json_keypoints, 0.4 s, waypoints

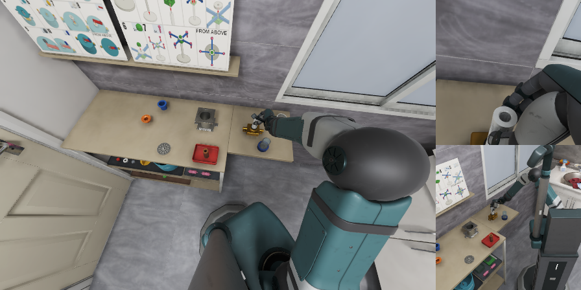R 370 531 104, -18 41 -89, 90 44 2, 20, tips 16 28 124, 21 63 125, 3 63 125. Base. Head 61 64. Camera -30 228 739, 21 39 -90, 88 -48 0
{"arm": {"points": [391.8, 481.1, 211.2, 352.1, 521.8, 103.6, 387.6, 539.3, 104.5], "thumb": [15.6, 28.3, 123.8], "index": [21.0, 63.2, 125.3], "middle": [3.3, 62.6, 125.3]}, "base": [0.0, 0.0, 0.000], "head": [1.073, 1.113]}

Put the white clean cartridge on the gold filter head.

{"arm": {"points": [391.6, 481.3, 198.2, 358.7, 525.1, 90.7, 380.6, 535.9, 91.2], "thumb": [15.7, 50.2, 116.8], "index": [20.2, 48.2, 120.3], "middle": [4.1, 53.1, 121.5]}, "base": [0.1, 0.0, 0.000]}
